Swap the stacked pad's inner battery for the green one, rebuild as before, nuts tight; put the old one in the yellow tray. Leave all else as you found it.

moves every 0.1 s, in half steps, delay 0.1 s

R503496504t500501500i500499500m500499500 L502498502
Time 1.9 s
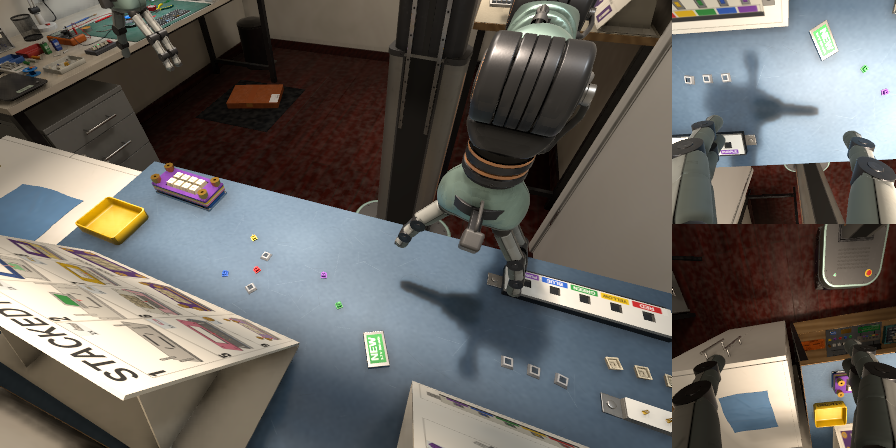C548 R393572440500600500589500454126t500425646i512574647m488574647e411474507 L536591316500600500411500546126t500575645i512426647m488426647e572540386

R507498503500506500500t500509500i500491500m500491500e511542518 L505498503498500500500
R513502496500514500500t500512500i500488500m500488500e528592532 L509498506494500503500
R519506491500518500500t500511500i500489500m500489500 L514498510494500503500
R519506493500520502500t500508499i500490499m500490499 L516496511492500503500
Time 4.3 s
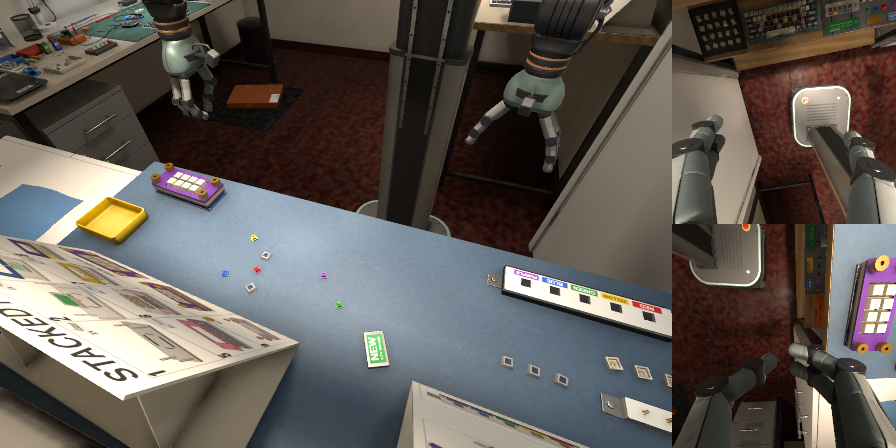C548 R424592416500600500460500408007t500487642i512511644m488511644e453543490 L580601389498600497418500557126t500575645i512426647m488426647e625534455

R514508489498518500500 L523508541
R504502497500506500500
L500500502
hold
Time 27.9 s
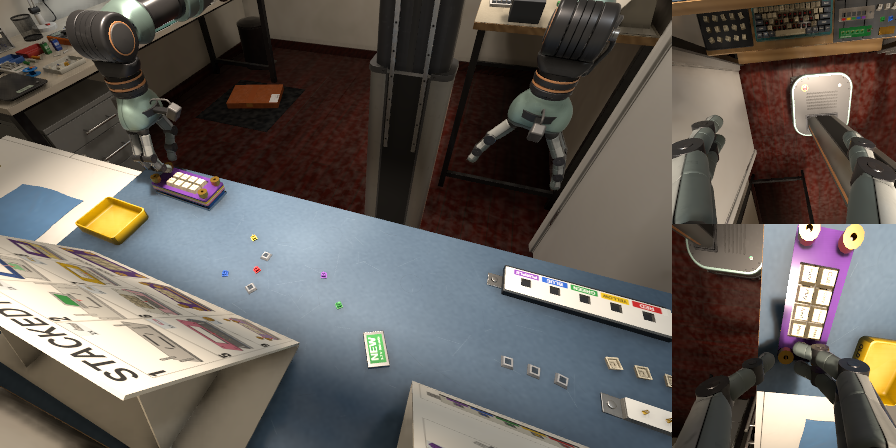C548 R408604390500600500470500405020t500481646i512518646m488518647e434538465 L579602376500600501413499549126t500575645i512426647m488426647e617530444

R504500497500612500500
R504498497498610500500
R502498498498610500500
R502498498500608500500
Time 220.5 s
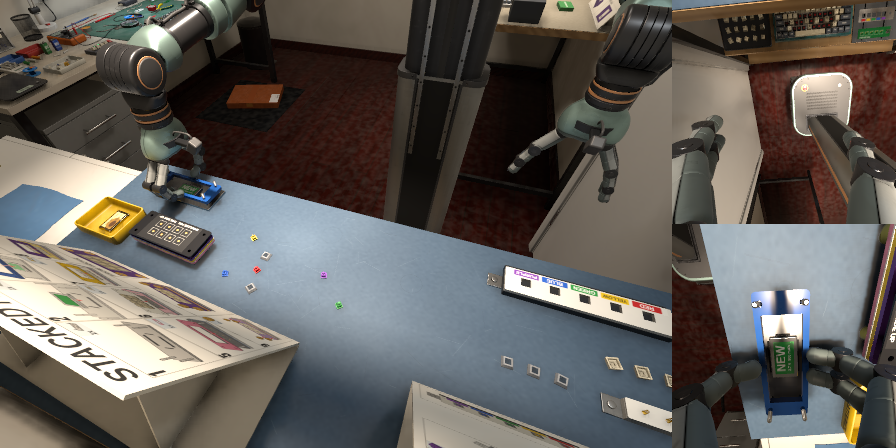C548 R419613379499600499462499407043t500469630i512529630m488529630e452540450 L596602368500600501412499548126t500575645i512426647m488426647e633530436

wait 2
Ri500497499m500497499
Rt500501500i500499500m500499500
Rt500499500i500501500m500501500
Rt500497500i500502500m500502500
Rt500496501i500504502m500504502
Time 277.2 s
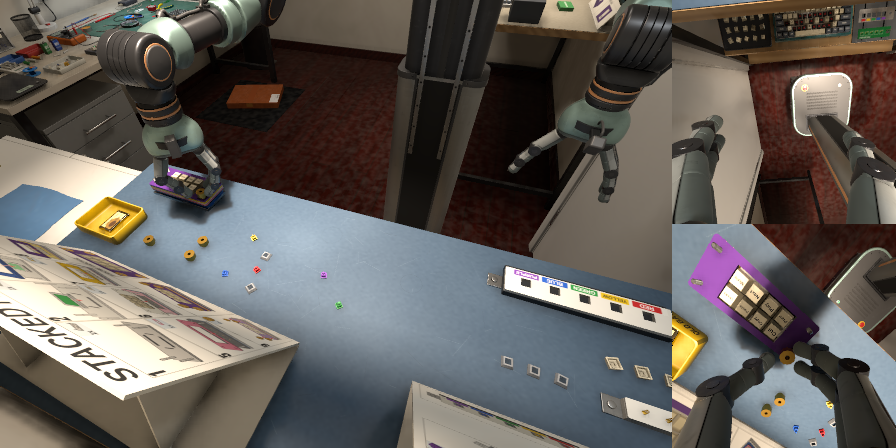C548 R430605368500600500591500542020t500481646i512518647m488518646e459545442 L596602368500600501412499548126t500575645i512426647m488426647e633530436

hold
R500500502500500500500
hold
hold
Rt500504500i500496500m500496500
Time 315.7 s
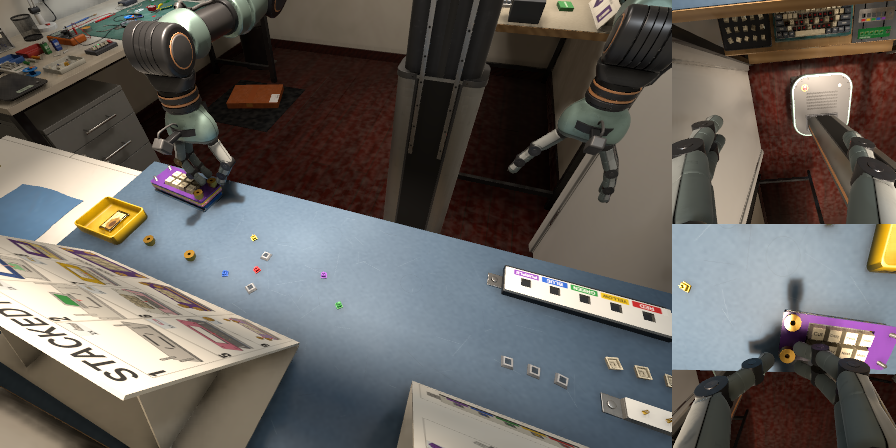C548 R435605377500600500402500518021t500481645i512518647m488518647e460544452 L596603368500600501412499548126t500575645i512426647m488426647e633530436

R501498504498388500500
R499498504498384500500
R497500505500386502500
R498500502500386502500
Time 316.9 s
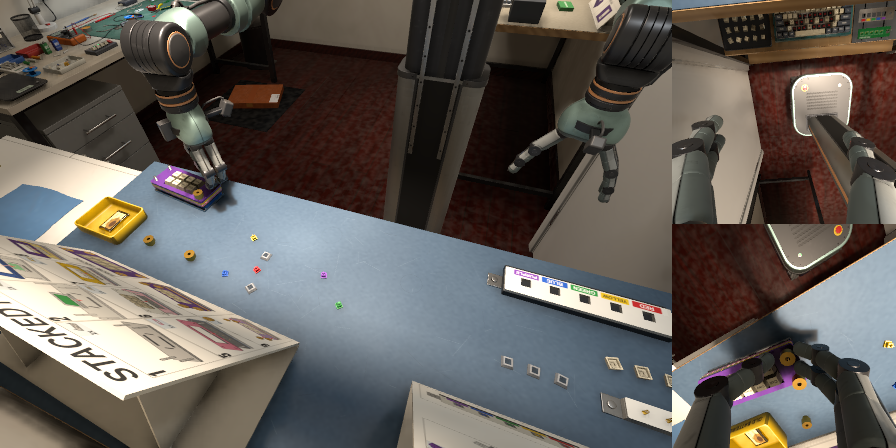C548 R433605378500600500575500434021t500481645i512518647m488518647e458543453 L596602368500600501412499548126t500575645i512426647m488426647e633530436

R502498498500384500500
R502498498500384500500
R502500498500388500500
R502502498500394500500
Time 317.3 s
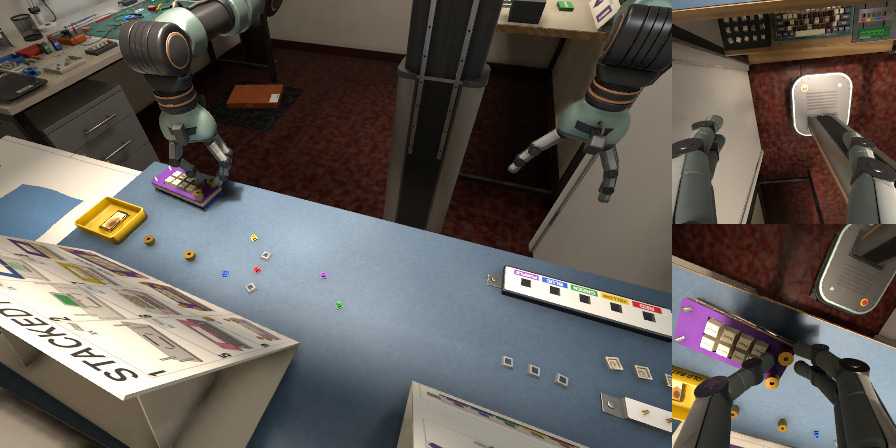C548 R433605377500600500599500515021t500481645i512518647m488518647e458543452 L596602368500600501412499548126t500575645i512426647m488426647e633530436

R502506498500428502500
R500508500500472502500
R500506500500494500500
hold
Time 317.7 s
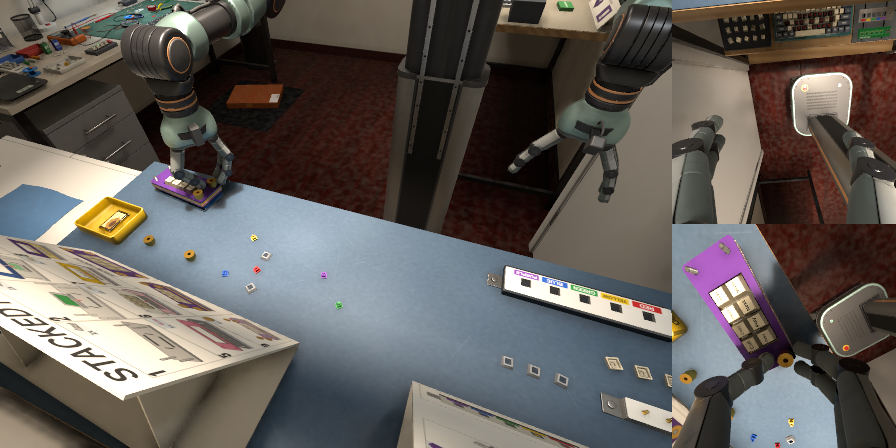C548 R433606377500600500578500562021t500481645i512518647m488518647e459544451 L596603368500600501412499548126t500575645i512426647m488426647e633530436

hold
Rt500502500i500497500m500498500
Rt500504500i500495500m500495500
Rt500504500i500495500
Rt500504500i500495500m500495500
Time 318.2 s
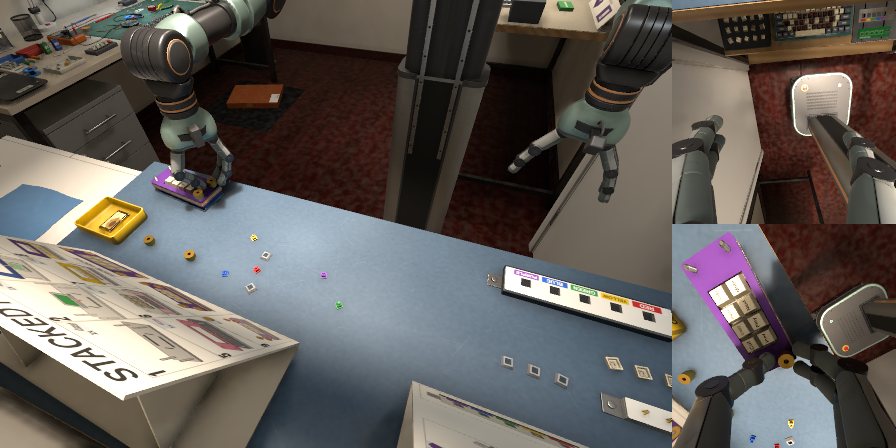C548 R433606376500600500578500562017t500482645i512516647m488517647e459544451 L596602368500600501412499548126t500575645i512426647m488426647e633530436

Rt500504500i500495500m500495500
Rt500504500i500495500m500495500
Rt500499500i500494500m500500499
Ri500494499m500500499
Rt500501499i500495499m500498499
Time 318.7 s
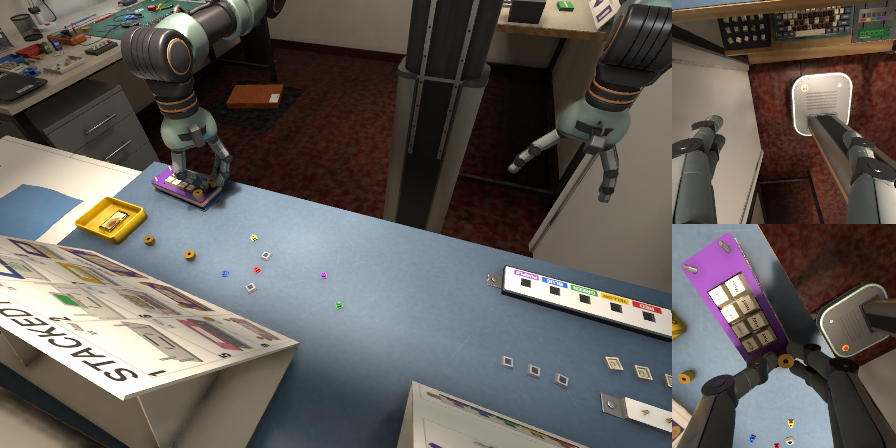C548 R433606376500600500578500562010t500485646i512511648m488513647e459544451 L596602368500600501412499548126t500575645i512426647m488426647e633530436

Rt500508498i500496498m500494499
R500498500t500513495i500493496m500490497
Ri500492496m500490497
hold
Rm500490496
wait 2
R502498502500502500500
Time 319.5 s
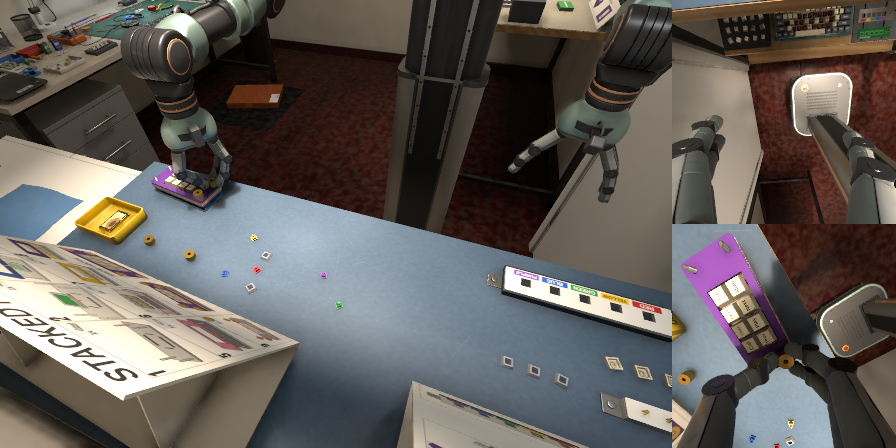C548 R433606376500600500578500562007t500487645i512509647m488512647e459544451 L596602368500600501412499548126t500575645i512426647m488426647e633530436

R500498502500538500500
R500498502500582500500
R501498504500606500500
R501498504500610500500
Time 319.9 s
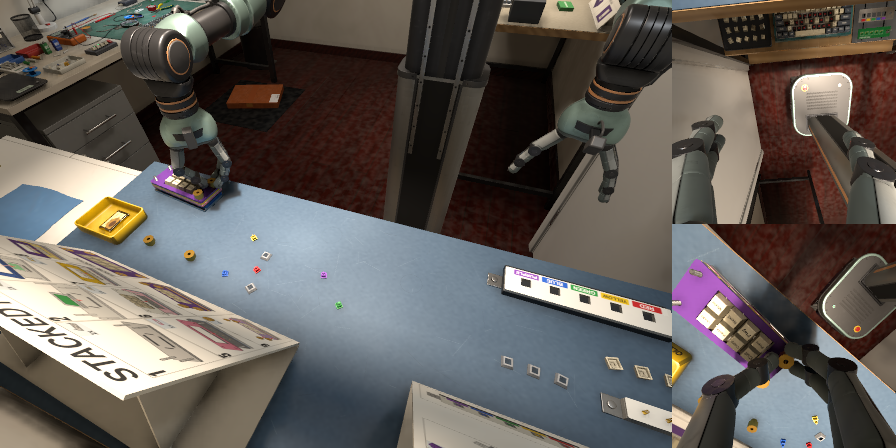C548 R433607377500600500596500527007t500487645i512509647m488512647e459544451 L596602368500600501412499548126t500575645i512426647m488426647e633530436

R501498504500610500500t500512495i500491496m500489496
R501498506500612500500t500510496i500493497m500490497
R501498506500610500500t500512495i500491496m500489496
R501498506500610500500t500513495i500490496m500487495
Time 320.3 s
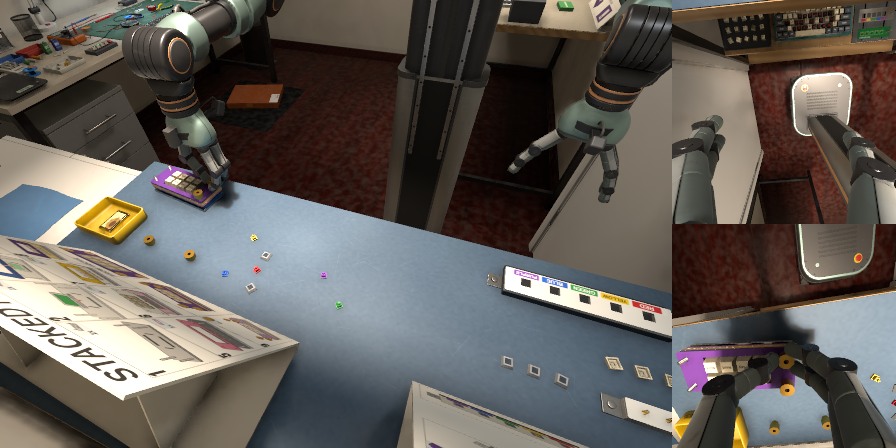C548 R433606377500600500584500446007t500487645i512509647m488513647e459543452 L596603368500600501412499548126t500575645i512426647m488426647e633530436

R503498506500610500500t500514494i500489495m500486494
R503498504502610500500
R503498504502608500500t500513494i500490495
R504498501500612500500t500509496i500493497m500489496
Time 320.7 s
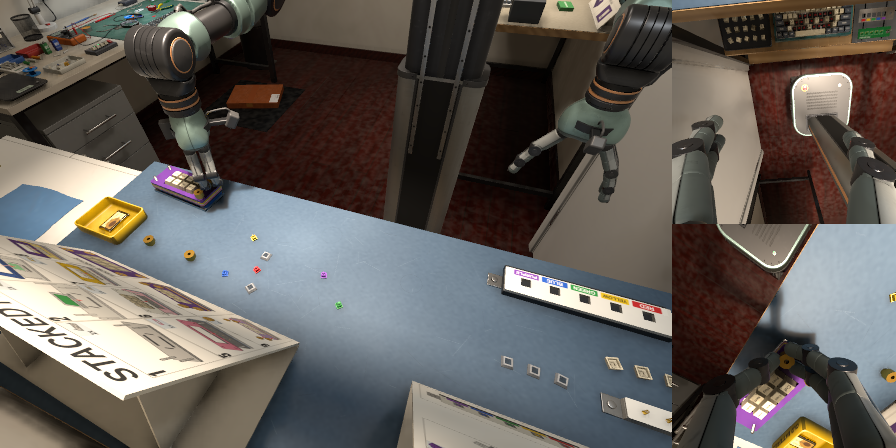C548 R434607378500600500517500401006t500487645i512509647m488512647e459543453 L596602368500600501412499548126t500575645i512426647m488426647e633530436

R504498501500610500500t500511495i500492496m500488495
R504498499500610500500t500510496i500493497m500490496
R504498499500612500500
R504498499500612500500
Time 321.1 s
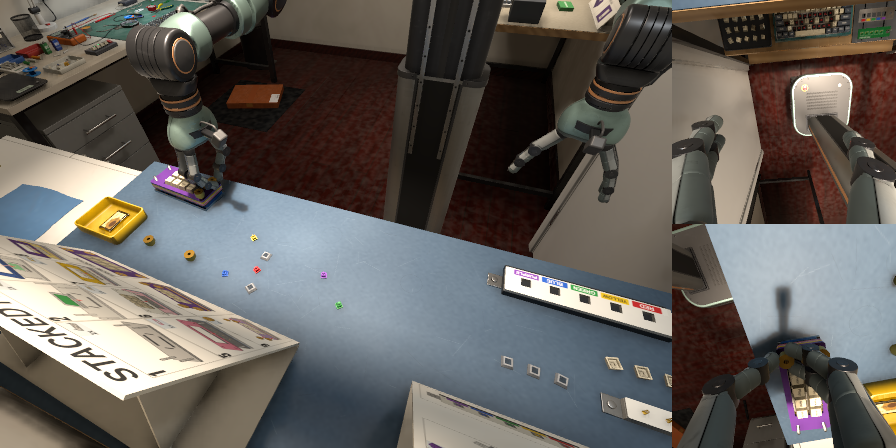C548 R434607378500600500438500421006t500487645i512509646m488512647e460544453 L596602368500600501412499548126t500575645i512426647m488426647e633530436

R504498499500612500500
R504498497500610500500t500512495i500492497m500488495
R504498497498612500500t500513494i500491496m500487494
R504498497498612500500t500514494i500490496m500486494
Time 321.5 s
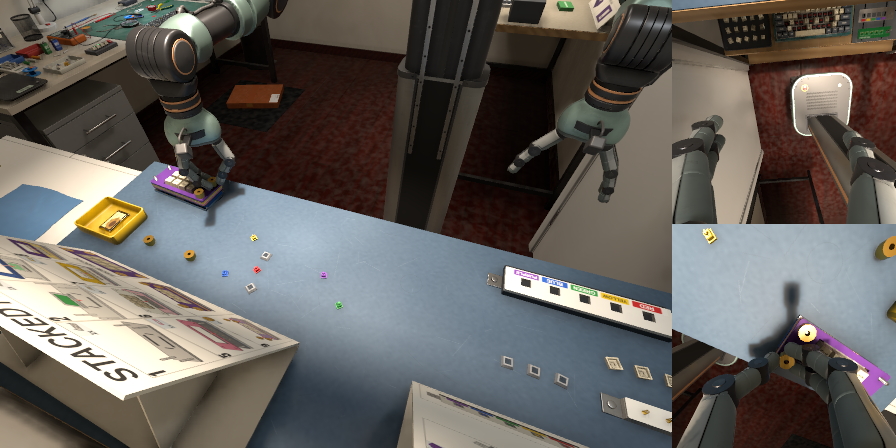C548 R434607377500600500400500494006t500487645i512509646m488513647e461544452 L596602368500600501412499548126t500575645i512426647m488426647e633530436

R502498498500610500500m500485494
R502498498500608498500
R502498498500612500500
R502496498500612500500i500489495m500486495
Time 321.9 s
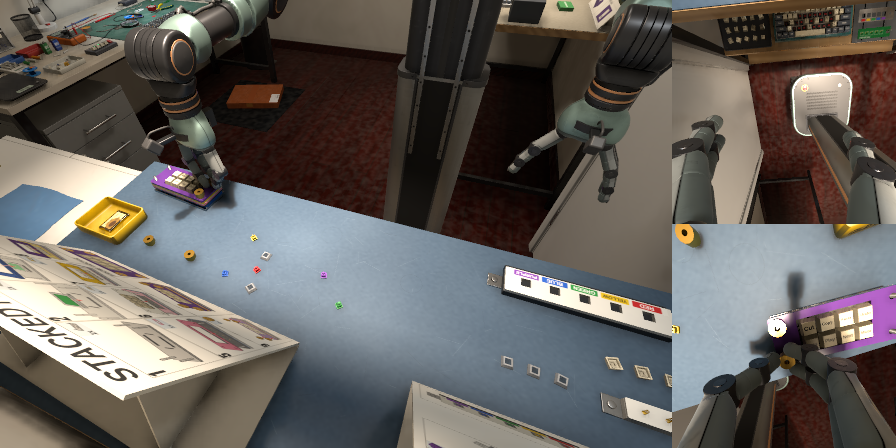C548 R434607377500600500428500570004t500488645i512507646m488513647e460544451 L596602368500600501412499548126t500575645i512426647m488426647e633530436

R502496498498612500500
R500498498498606500500
R500498500500574500500
R502496498500532500500t500513494i500492496
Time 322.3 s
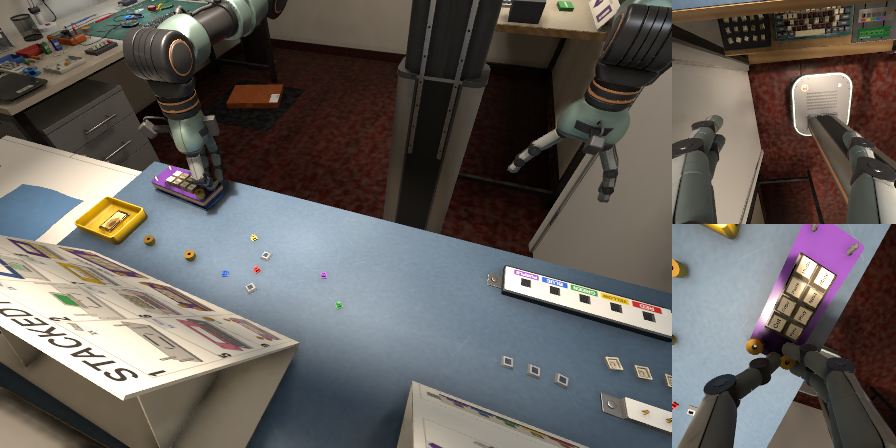C548 R434607376500600500499500600004t500489645i512506646m488513647e460544451 L596602368500600501412499548126t500575645i512426647m488426647e633530436

Rt500512495i500493497m500487495
Rt500512494m500486494
Rt500509496i500495498m500489496
Rt500504499i500498499m500496499
Rt500499500i500500499m500501500
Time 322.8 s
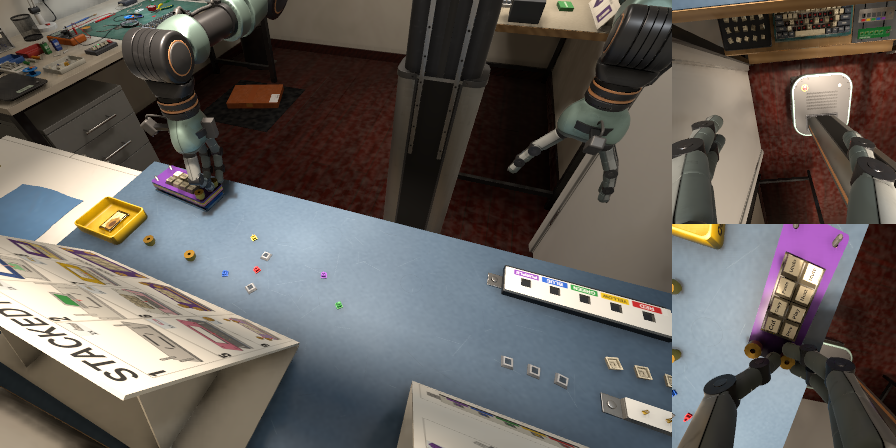C548 R434607376500600500506500600005t500488645i512507646m488513647e460544451 L596602368500600501412499548126t500575645i512426647m488426647e633530436

Rt500498500i500502500m500502500
Rt500497500i500502500m500503500
Rt500496500i500504500m500503500
Rt500495500i500509500m500504499
Ri500511500
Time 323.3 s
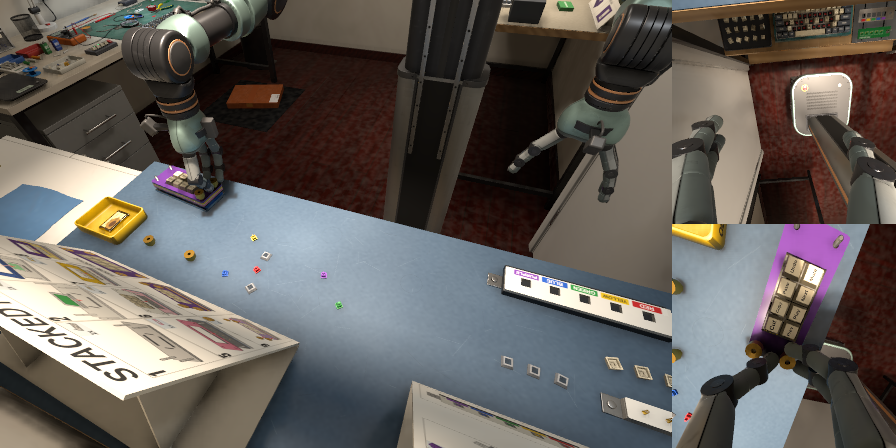C548 R434606376500600500506500600011t500485645i512509646m488517648e460544451 L596602368500600501412499548126t500575645i512426647m488426647e633530436

Ri500511500
Ri500505500m500500499
Ri500501500m500499500
R500496502500492500500i500498500
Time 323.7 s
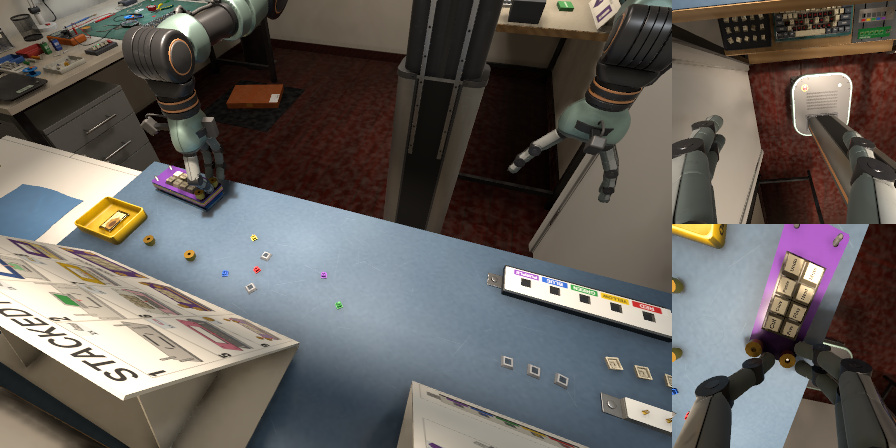C548 R434606376500600500506500600021t500481645i512520646m488519647e460544451 L596603368500600501412499548126t500575645i512426647m488426647e633530436

R500492502500478500500
R502490502500446500500
R504492501500414500500
R505494503500396500500
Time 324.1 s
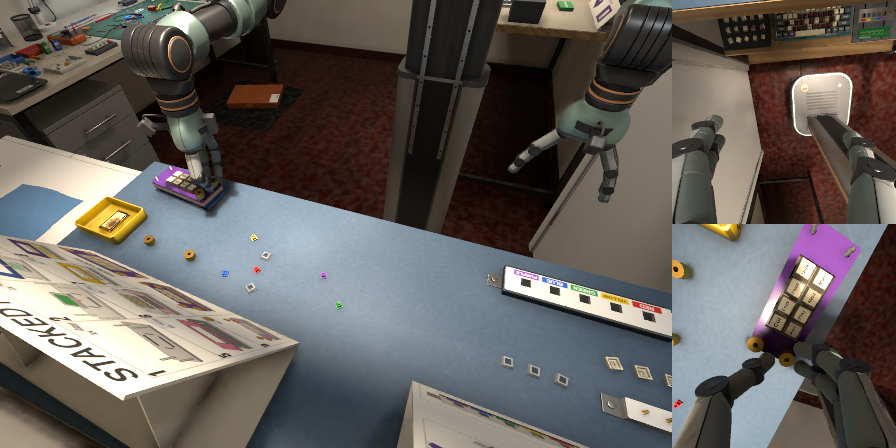C548 R434605376500600500486500599020t500481645i512518646m488518647e460544451 L596602368500600501412499548126t500575645i512426647m488426647e633530436

R503498504500392500500
R502498502500392500500
R502498502500392500500
R503498504500392500500
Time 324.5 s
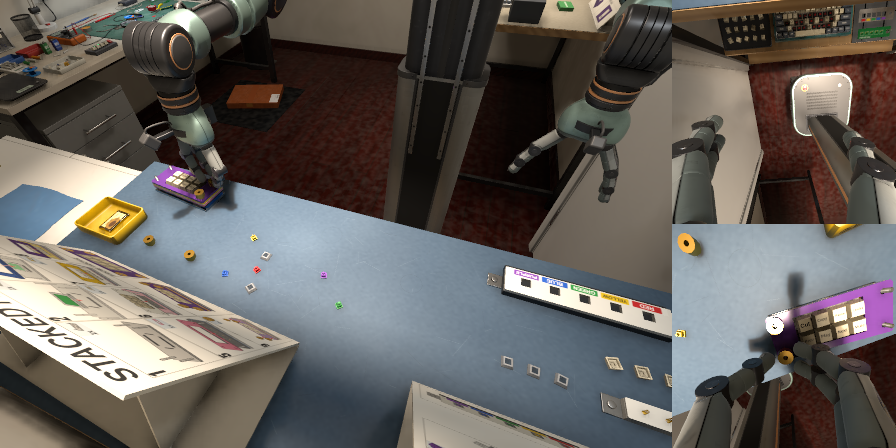C548 R435605377500600500419500558020t500481645i512518646m488518647e460544452 L596602368500600501412499548126t500575645i512426647m488426647e633530436

R501500504500392500500
R501500504500392500500
R501498504500390500500
R499498504500392500500
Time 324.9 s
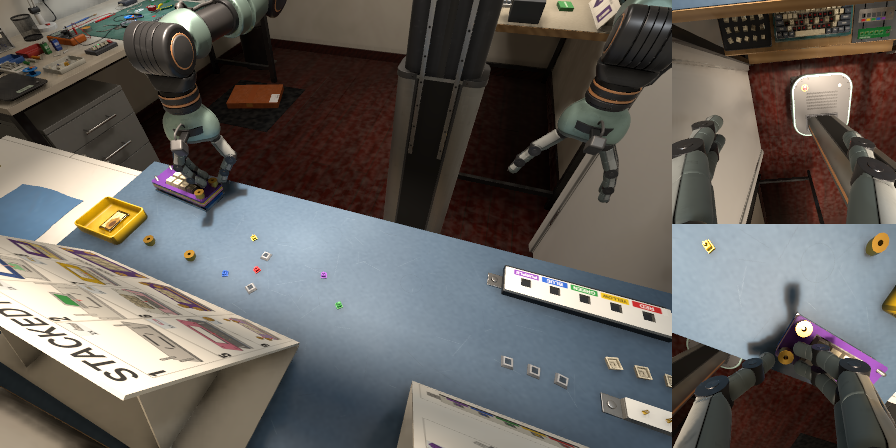C548 R435605377500600500402500480020t500481645i512518646m488518647e460544452 L596602368500600501412499548126t500575645i512426647m488426647e633530436

R499498504500392500500
R499498504500392500500
R498498502500390500500
R498500500500390500500
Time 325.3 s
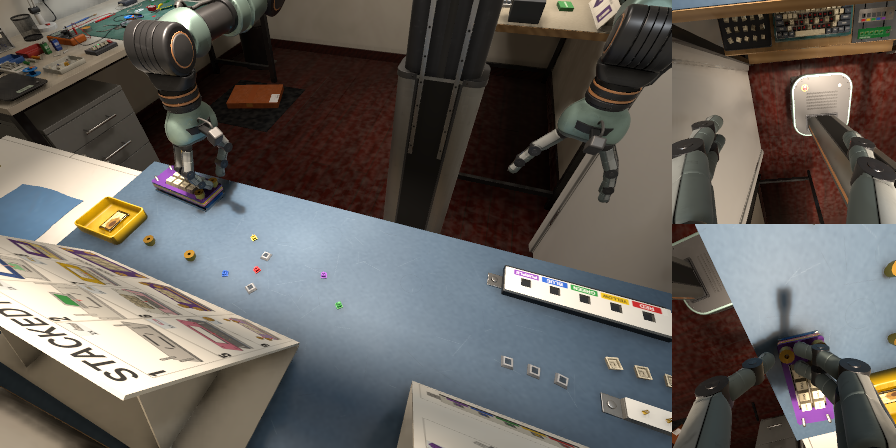C548 R434605378500600500448500415020t500481645i512518646m488518647e459543453 L596602368500600501412499548126t500575645i512426647m488426647e633530436

R496500501500390500500
R496498501500392500500
R498498500500390500500
R500498500500392500500
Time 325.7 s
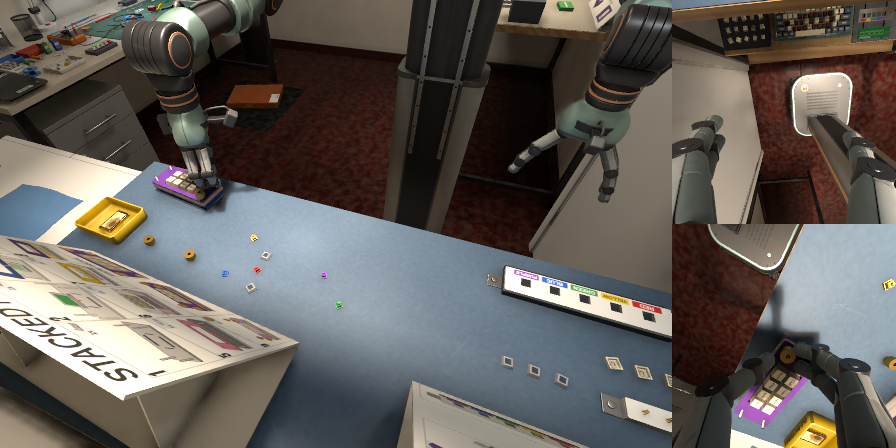C548 R433605378500600500527500404020t500481645i512518646m488518647e458543453 L596602368500600501412499548126t500575645i512426647m488426647e633530436

R500498498500390500500
R500498498500390500500
R500500498500394500500
R500500498500390500500
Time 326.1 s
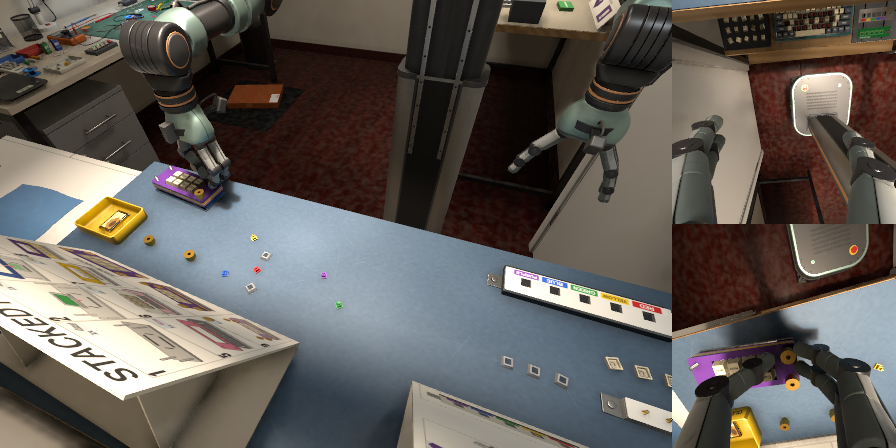C548 R433605377500600500589500454020t500481645i512518646m488518647e458543453 L596602368500600501412499548126t500575645i512426647m488426647e633530436

R501498496500392500500
R501500496500392500500
R502502498498392500500
R502504500498428500500
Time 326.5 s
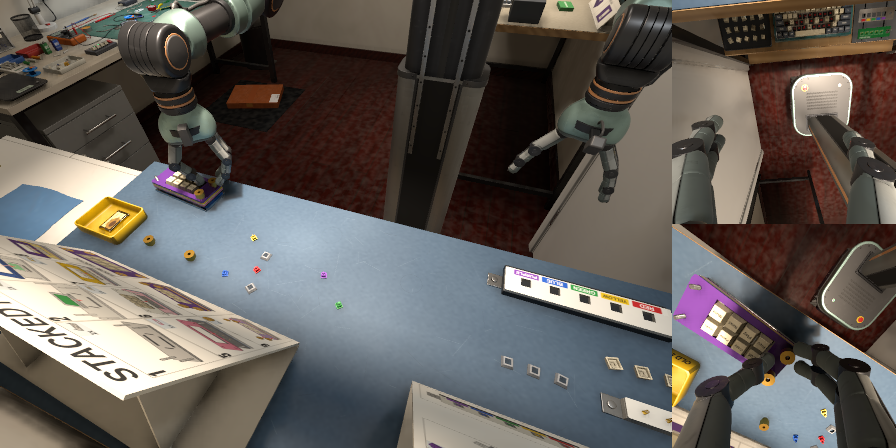C548 R433605377500600500594499535020t500481645i512518646m488518647e459543451 L596602368500600501412499548126t500575645i512426647m488426647e633530436

R500506502500472502500
R500506500
hold
hold
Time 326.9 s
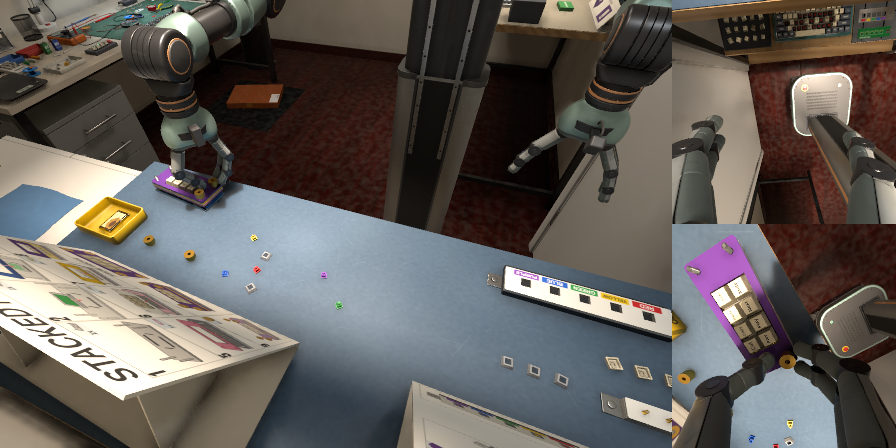C548 R433606377500600500578500563020t500481645i512518646m488518647e459544451 L596602368500600501412499548126t500575645i512426647m488426647e633530436

hold
Rt500504500i500496500m500495500
hold
Rt500504500i500496500m500495500
Rt500504500i500496500m500500499
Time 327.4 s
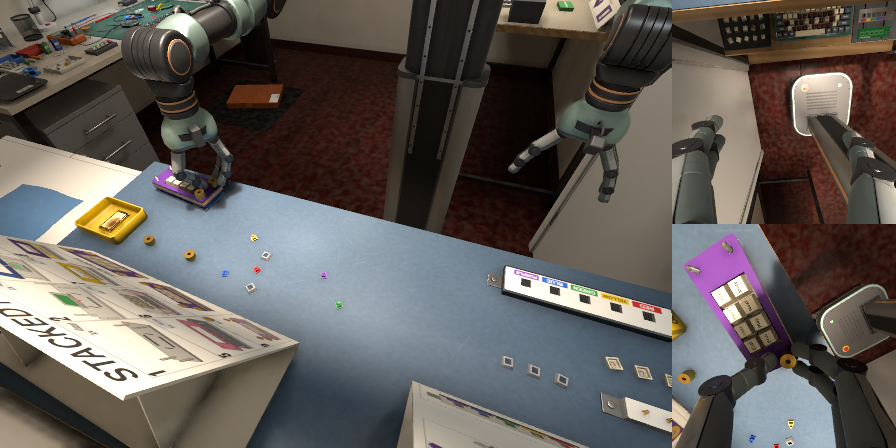C548 R433606376500600500578500563014t500484645i512515646m488516647e460544451 L596602368500600501412499548126t500575645i512426647m488426647e633530436

Rt500504500i500496500m500500499
Rt500504500i500496500
Rt500505500i500501500
Rt500504498i500497498m500496499
Rt500509496i500492497m500492498
Rt500511494i500489495m500489496
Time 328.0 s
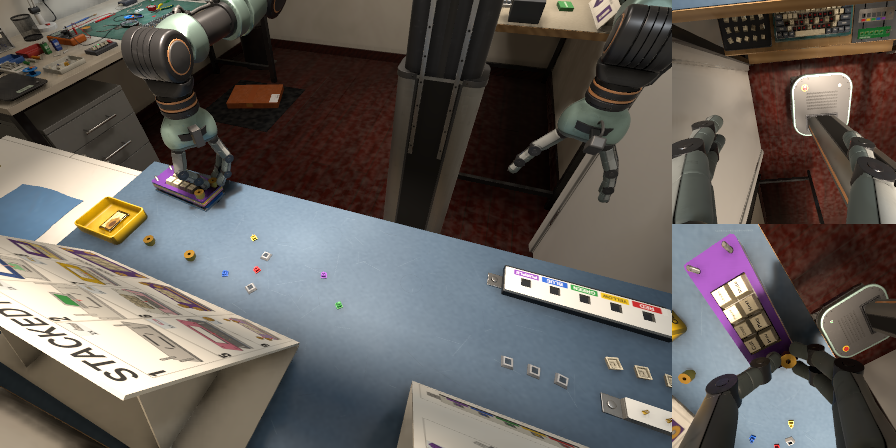C548 R433607376500600500578500563008t500489645i512513646m488515646e460544451 L596603368500600501412499548126t500575645i512426647m488426647e633530436

Rt500508496i500491497m500492497
Rt500508496
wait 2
R500498502500518500500
R500498502500560500500
R501498504500596500500
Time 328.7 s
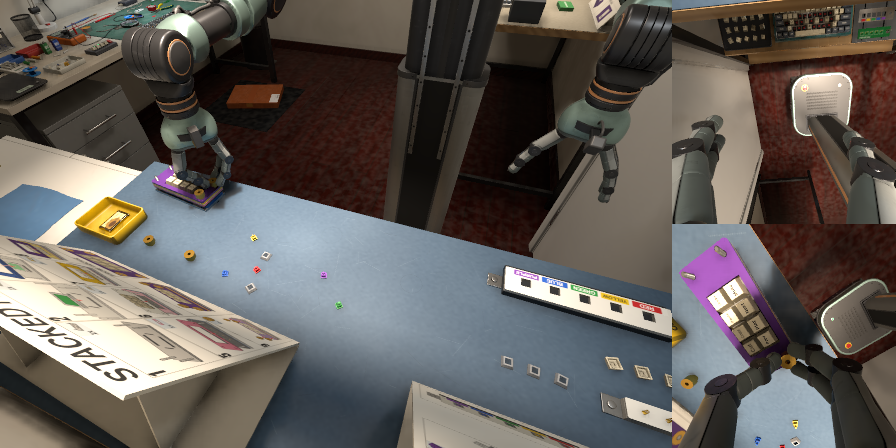C548 R433607377500600500584500554006t500489645i512511646m488514646e460544451 L596602368500600501412499548126t500575645i512426647m488426647e633530436

R501498504500610500500
R501498504498610500500t500510496i500495498m500491497
R500498502498612500500t500511495i500497499m500488496
R502496502500610500500t500510496i500499500
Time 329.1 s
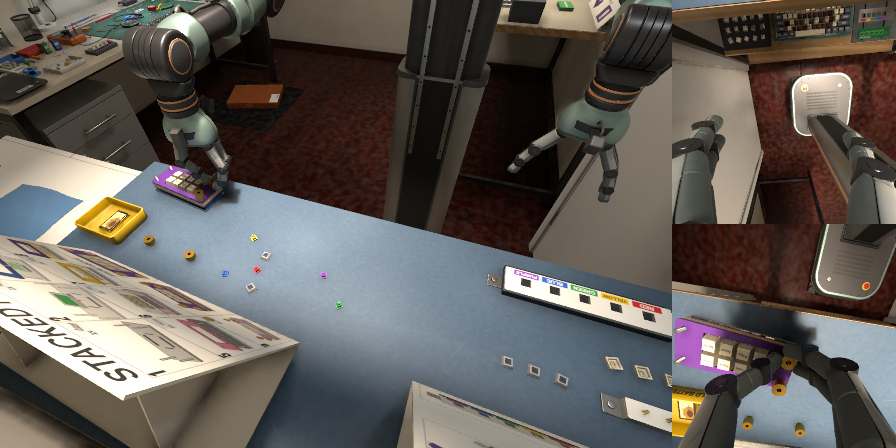C548 R433607377500600500597500476004t500490644i512507644m488516646e459543452 L596602368500600501412499548126t500575645i512426647m488426647e633530436

R503496504500612500500m500486495
R503498504500600500500i500501501
R501498504500574500500m500482493
R501500504502548500500t500510495i500501500m500481493
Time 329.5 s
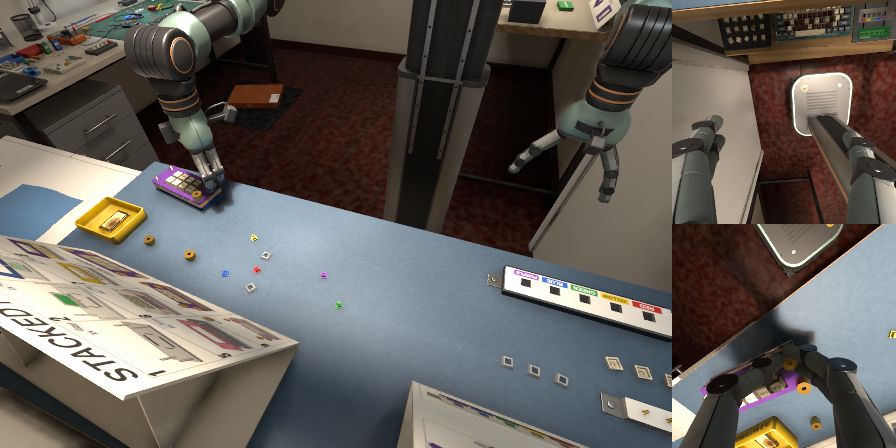C548 R433606377499600500553500415003t500492644i512506644m488518647e459543453 L596603368500600501412499548126t500575645i512426647m488426647e633530436

R501500504500538500500t500510495i500500499
R500498502500498500500i500501500m500481492
Ri500502501
Ri500503502m500480492
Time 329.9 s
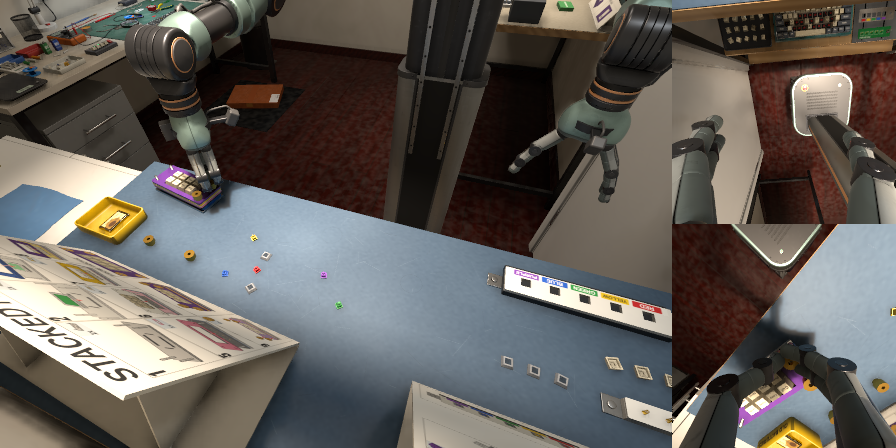C548 R434606377500600500542500409002t500492644i512504643m488518647e459543453 L596603368500600501412499548126t500575645i512426647m488426647e633530436

Rm500481492
hold
Rt500509496m500483494
Rt500504498i500501500m500492497
Rt500499500m500501500
Rt500498500i500502500m500502500
Rt500497500i500504500m500502500
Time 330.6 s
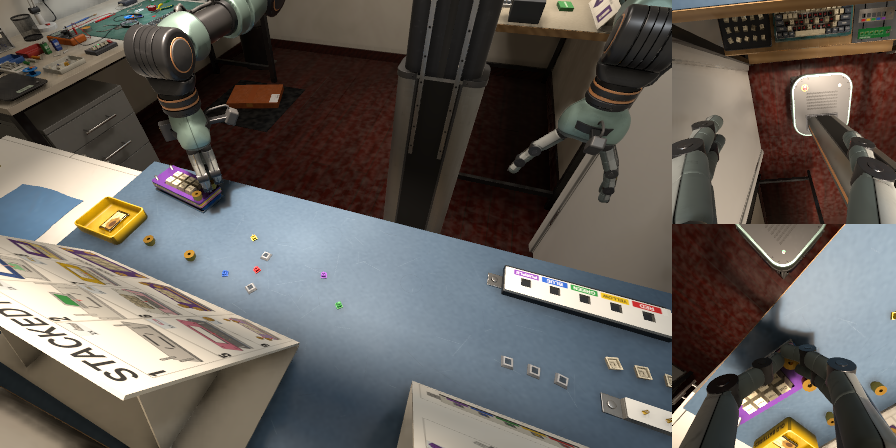C548 R434606378500600500543500410003t500492644i512505644m488519647e459543453 L596603368500600501412499548126t500575645i512426647m488426647e633530436

Rt500496500i500505501m500503500
Rt500493501i500510502
Rt500493501i500513503m500502499
Ri500515504
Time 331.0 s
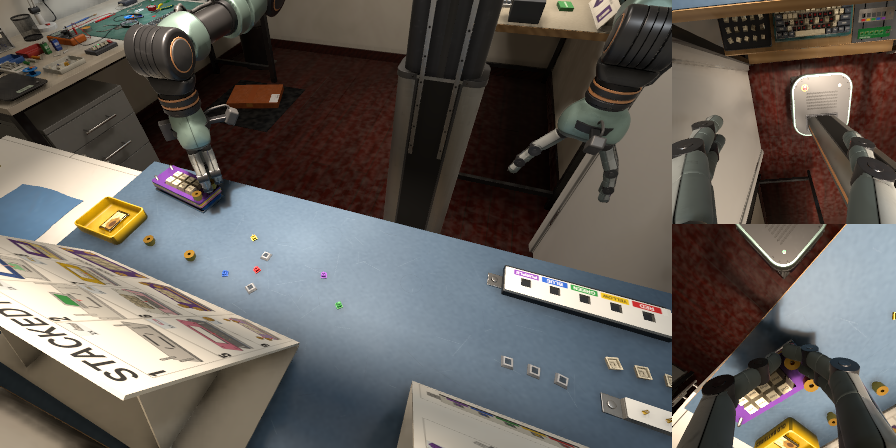C548 R433606378500600500543500410011t500487644i512507643m488523648e459543453 L596602368500600501412499548126t500575645i512426647m488426647e633530436

Ri500514503
Rt500498501i500508502m500499500
Ri500499500m500497500
Rt500499500m500495500
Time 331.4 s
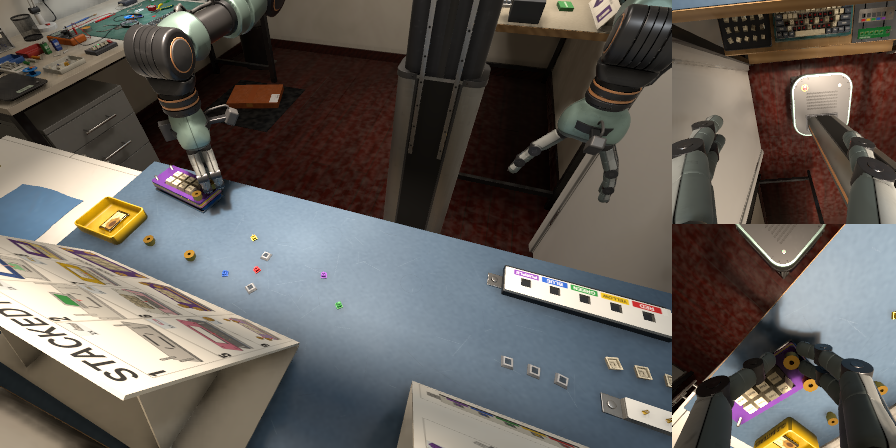C548 R433606378500600500543500410024t500482645i512523647m488523647e459543453 L596603368500600501412499548126t500575645i512426647m488426647e633530436

Ri500495500
Ri500497500
Rm500497500
R502492502m500496499
R502482502
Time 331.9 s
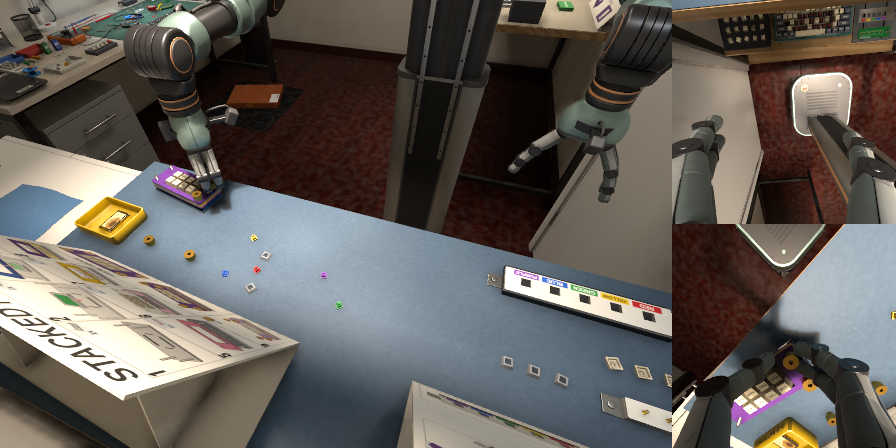C548 R434606377500600500543500410021t500481645i512518647m488520647e459543452 L596603368500600501412499548126t500575645i512426647m488426647e633530436

R497476496500502500500m500496499
R494476491500504500500
R488482478500508500500m500499500
R482490465500512500500m500501500
